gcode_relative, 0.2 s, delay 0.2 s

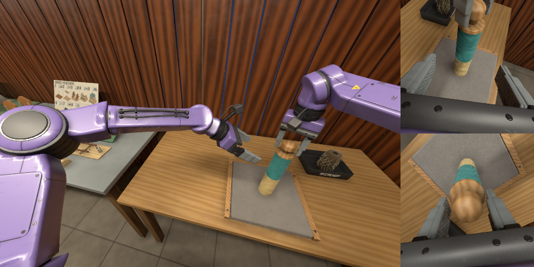R 509 -249 308, 0 0 -100, 53 85 0, 56. L 494 -122 302, 9 -84 -54, -99 -11 0, 94. Base. Camera 136 7 625, 79 11 -61, 13 -99 0

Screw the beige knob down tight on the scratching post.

T1 G91 G1 X0.7 Y0.8 Z-0.1 A0.0 B0.0 C0.0 S16.4
T2 G91 G1 X0.0 Y0.0 Z0.0 A0.0 B0.0 C0.0 S94.0
